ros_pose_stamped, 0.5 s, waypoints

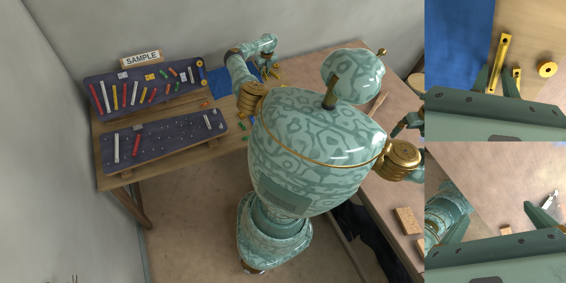R 389 -311 176, 1 1 -100, 56 -83 0, 110. L 575 411 14, 0 0 -100, 77 -63 0, 27. Base. Camera -538 -31 1120, 43 33 -84, 55 -84 -5
right_pose: {position: {x: 0.3886, y: -0.3106, z: 0.1755}, orientation: {x: -0.956, y: -0.294, z: -0.006, w: 0.001}}
right_gripper: {position: 0.1100}
left_pose: {position: {x: 0.5745, y: 0.4109, z: 0.0145}, orientation: {x: 0.904, y: 0.428, z: 0.000, w: 0.001}}
left_gripper: {position: 0.0272}
base: {forward: 0.0000, left: 0.0000, turn_left: 0.000}

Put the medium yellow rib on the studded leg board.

right_pose: {position: {x: 0.3891, y: -0.3100, z: 0.1760}, orientation: {x: -0.956, y: -0.294, z: -0.006, w: 0.002}}
left_pose: {position: {x: 0.5748, y: 0.4108, z: 0.0147}, orientation: {x: 0.901, y: 0.434, z: -0.002, w: 0.001}}
left_gripper: {position: 0.0002}
